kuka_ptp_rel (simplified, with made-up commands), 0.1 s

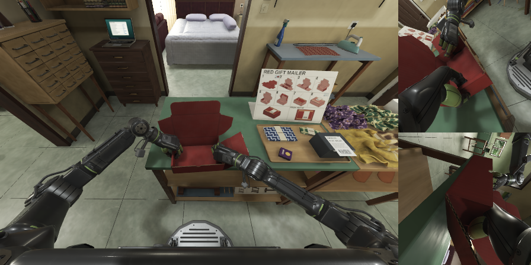R joints 16 43 -49 111 17 -18 -48, 485 -99 845, 91 4 -42, -4 100 2, 0, tips 15 37 124, 24 50 126, 6 52 125, -10 43 56, -22 42 51. L joints 38 38 -45 99 78 -75 -46, 435 124 846, 0 1 -100, -8 100 1, 5, tips 15 -38 123, 24 -58 125, 6 -58 124, -10 -43 56, -22 -42 51. Torso joints 434. Base. Head 0 49. Camera 99 0 1401, 66 0 -75, 0 -100 0

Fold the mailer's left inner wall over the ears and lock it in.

L: PTP_REL {A1 -0.05, A2 -0.04, A3 -0.02, A4 -0.15, A5 -0.03, A6 0.07, A7 -0.13}
L: GRIP(0.6)
